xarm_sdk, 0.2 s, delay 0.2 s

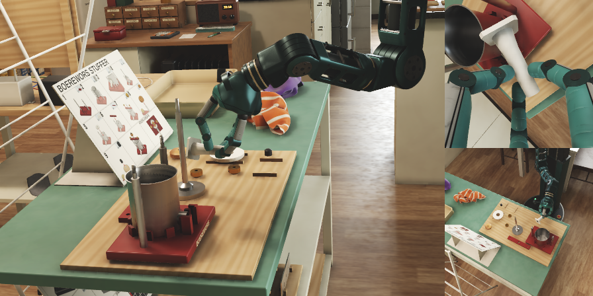R 371 302 190, 40 16 -90, -82 -37 -43, 18, tips 0 -15 150, 18 11 152, -14 8 151. Base. Camera -261 1348 629, 48 -81 -34, -87 -48 -8
arm.set_servo_cartesian([370.9, 302.5, 190.0, -154.4, -0.7, -66.2])
arm.set_gripper_position(104)
arm.move_thumb(0.0, -15.2, 150.3)
arm.move_index(18.3, 10.6, 151.7)
arm.move_middle(-13.6, 7.8, 150.9)
base.move(0.0, 0.0, 0.0)

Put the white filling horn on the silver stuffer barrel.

arm.set_servo_cartesian([354.1, 348.1, 168.4, -159.8, -18.5, -48.2])
arm.set_gripper_position(17)
arm.move_thumb(1.0, -13.1, 149.2)
arm.move_index(3.5, 1.7, 143.8)
arm.move_middle(-5.3, 9.7, 148.0)
